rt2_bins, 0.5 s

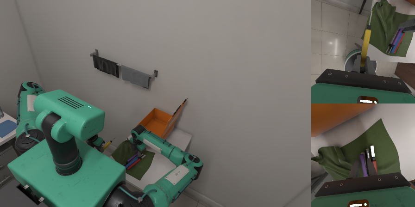R 523 24 34, 1 0 -100, -23 -97 0, 25. L 376 207 94, 19 -21 -96, 0 -98 21, 15. Base. Camera -138 -368 1063, 72 33 -61, 49 -87 10

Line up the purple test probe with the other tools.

0 119 127 141 128 128 129 144 128 128 128 128 128 128 234 128 128 128
